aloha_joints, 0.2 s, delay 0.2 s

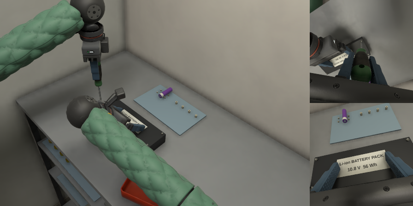R joints 38 20 -58 97 -8 -99 85, 827 -86 56, 61 -44 -65, -59 -81 0, 100. L joints 57 16 -51 83 52 -110 152, 872 25 198, 0 0 -100, 97 23 0, 32. Torso joints 843. Base. Camera 208 -237 698, 74 8 -67, 14 -99 4
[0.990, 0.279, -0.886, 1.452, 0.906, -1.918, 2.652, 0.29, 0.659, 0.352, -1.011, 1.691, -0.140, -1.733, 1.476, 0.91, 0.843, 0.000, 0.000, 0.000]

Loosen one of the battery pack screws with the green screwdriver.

[1.069, 0.329, -1.016, 1.447, 1.023, -1.839, 1.811, 0.00, 0.655, 0.352, -1.010, 1.686, -0.135, -1.726, 1.478, 0.91, 0.844, 0.000, 0.000, 0.000]
